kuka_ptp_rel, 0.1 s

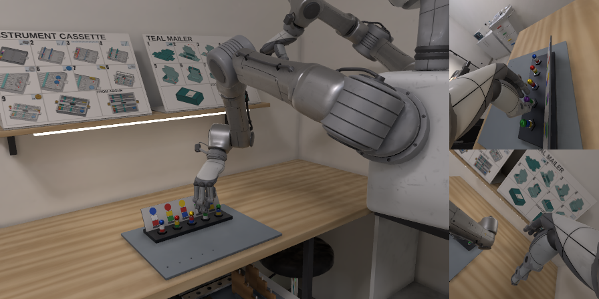R joints 102 65 -56 106 -95 97 -117, 545 -141 451, 0 0 -100, 100 0 0, 104, tips 9 -10 133, 25 112 135, 7 113 135, -11 113 131. L joints 110 12 -131 79 128 -77 174, 632 91 64, 0 0 -100, 37 -93 0, 18, tips 16 -33 134, 26 -68 136, 7 -68 135, -11 -43 71. Torso joints 746. Base. Camera -158 824 497, 67 -70 -23, -73 -69 -2

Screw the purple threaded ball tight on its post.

L: PTP_REL {A1 -0.03, A2 0.11, A3 -0.08, A4 0.15, A5 -0.09, A6 0.12, A7 0.01}
L: GRIP(18.4)
